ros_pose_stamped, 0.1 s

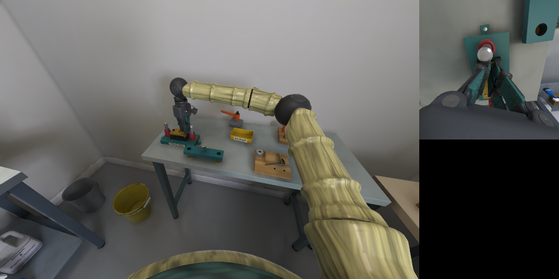R 807 63 942, 1 0 -100, -72 69 0, 7. Camera 136 -9 1385, 78 -8 -62, -10 -99 0
pose: {position: {x: 0.8071, y: 0.0626, z: 0.9424}, orientation: {x: -0.394, y: 0.919, z: -0.001, w: 0.003}}
gripper: {position: 0.0071}

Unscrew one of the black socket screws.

pose: {position: {x: 0.8062, y: 0.0624, z: 0.9420}, orientation: {x: -0.394, y: 0.919, z: 0.001, w: -0.001}}
gripper: {position: 0.0142}
